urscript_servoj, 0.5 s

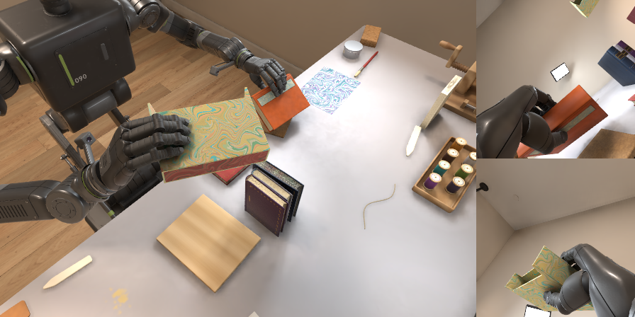R joints 86 44 -69 87 -124 -24 -139, 631 -86 1213, 51 86 -3, 14 -5 99, 33, tips 15 21 124, 20 69 126, 4 69 125, -12 69 122, -27 68 109. L joints -14 43 20 128 28 -17 14, 482 361 918, 83 -3 -56, -55 16 -82, 27, tips 15 -23 125, 22 -65 126, 4 -64 125, -12 -63 121, -27 -61 109. Torso joints 212. Camera 936 -276 1608, -42 44 -80, 73 69 0
servoj([1.5095, 0.7597, -1.1997, 1.5155, -2.1683, -0.4246, -2.4275]) # right
rq_move(167) # right
set_thumb([0.015, 0.021, 0.124]) # right
set_index([0.020, 0.069, 0.126]) # right
set_middle([0.004, 0.069, 0.125]) # right
set_ring([-0.012, 0.069, 0.122]) # right
set_little([-0.027, 0.068, 0.109]) # right
servoj([-0.2464, 0.7523, 0.3487, 2.2299, 0.4932, -0.3036, 0.2372]) # left
rq_move(184) # left
set_thumb([0.015, -0.023, 0.125]) # left
set_index([0.022, -0.065, 0.126]) # left
set_middle([0.004, -0.064, 0.125]) # left
set_ring([-0.012, -0.063, 0.121]) # left
set_little([-0.027, -0.061, 0.109]) # left
set_torso([0.212])

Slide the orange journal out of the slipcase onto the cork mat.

servoj([1.5096, 0.7594, -1.2003, 1.5143, -2.1689, -0.4260, -2.4268]) # right
rq_move(208) # right
set_thumb([0.012, 0.061, 0.108]) # right
set_index([0.020, 0.047, 0.119]) # right
set_middle([0.004, 0.060, 0.122]) # right
set_ring([-0.012, 0.062, 0.120]) # right
set_little([-0.026, 0.065, 0.108]) # right
servoj([-0.2888, 0.7821, 0.3107, 2.1674, 0.5205, -0.1864, 0.2284]) # left
rq_move(222) # left
set_thumb([0.015, -0.065, 0.107]) # left
set_index([0.020, -0.042, 0.117]) # left
set_middle([0.005, -0.055, 0.121]) # left
set_ring([-0.012, -0.056, 0.119]) # left
set_little([-0.027, -0.060, 0.109]) # left
